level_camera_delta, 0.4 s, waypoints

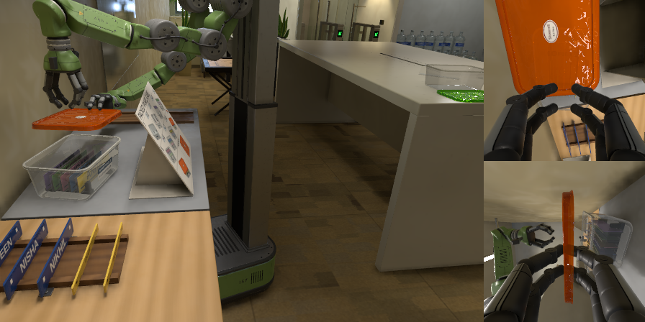R -525 389 1291, 1 -12 -99, 0 99 -12, 0, tips 19 -5 146, 18 8 146, -18 7 145, -18 -5 146. L -501 295 1042, 0 100 0, 100 0 -9, 20, tips 19 18 146, 18 -18 146, -18 -18 147, -18 18 147. Base. Camera 1410, 1 41 91, 100 -3 0

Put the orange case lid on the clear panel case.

R528513433499510500500t500534475i500456466m500457465r500543462 L500500500t500500500i500500500m500500500r500500500 B500500500
